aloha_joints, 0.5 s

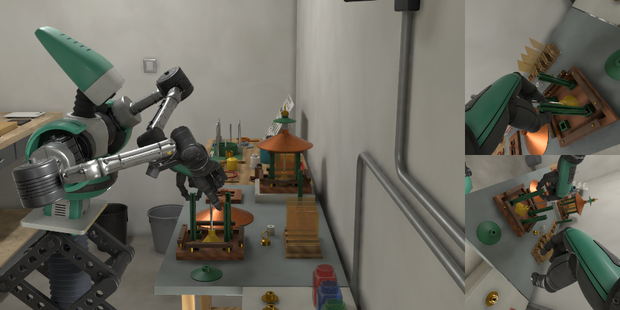R joints 118 86 -97 109 126 -68 -87, 471 -297 241, 46 6 -89, -13 99 0, 23, tips 15 21 124, 15 73 125, 7 43 74, -10 40 66, -21 39 60. L joints 129 -1 -105 110 82 -94 100, 383 -66 183, 2 34 -94, -100 0 -2, 4, tips 16 -32 124, 16 -58 126, 6 -45 63, -10 -43 56, -22 -41 51. Torso joints 225. Base. Camera 573 -1692 700, -4 97 -23, 100 4 -1
[2.255, -0.014, -1.834, 1.913, 1.436, -1.640, 1.749, 0.04, 0.016, -0.032, 0.124, 0.016, -0.058, 0.126, 0.006, -0.045, 0.063, -0.010, -0.043, 0.056, -0.022, -0.041, 0.051, 2.053, 1.496, -1.692, 1.895, 2.205, -1.190, -1.517, 0.24, 0.015, 0.021, 0.124, 0.015, 0.073, 0.125, 0.007, 0.043, 0.074, -0.010, 0.040, 0.066, -0.021, 0.039, 0.060, 0.225, 0.000, 0.000, 0.000]

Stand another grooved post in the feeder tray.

[2.254, -0.025, -1.845, 1.919, 1.421, -1.645, 1.778, 0.00, 0.017, -0.042, 0.121, 0.018, -0.048, 0.122, 0.006, -0.045, 0.063, -0.011, -0.043, 0.056, -0.021, -0.041, 0.051, 2.053, 1.496, -1.692, 1.895, 2.205, -1.190, -1.517, 0.24, 0.015, 0.020, 0.124, 0.015, 0.073, 0.125, 0.007, 0.044, 0.074, -0.010, 0.040, 0.066, -0.021, 0.039, 0.059, 0.225, 0.000, 0.000, 0.000]
